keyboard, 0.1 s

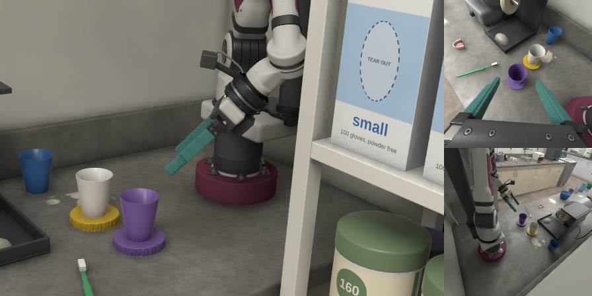R -47 385 1016, -66 75 8, 12 0 99, 80. Camera 552, 2 34 94, 100 -6 0

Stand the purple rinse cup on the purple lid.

esc
